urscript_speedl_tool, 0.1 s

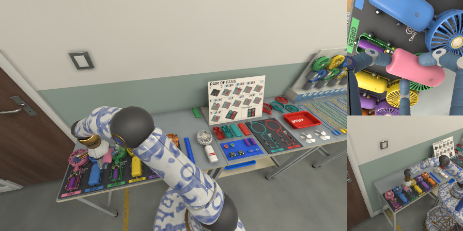R -345 652 321, 0 100 1, -19 -1 98, 47, tips 0 -31 134, 28 15 133, -28 15 133. Base. Camera 730, 0 72 70, 100 0 0

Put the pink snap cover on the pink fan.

speedl(in_tool([0.203, -0.110, -0.002, 0.00, 0.00, 0.00]), a=5)
rq_move(197)
set_thumb([0.000, 0.000, 0.000])
set_index([0.000, 0.000, 0.000])
set_middle([0.000, 0.000, 0.000])
set_base([0.000, 0.000, 0.00])
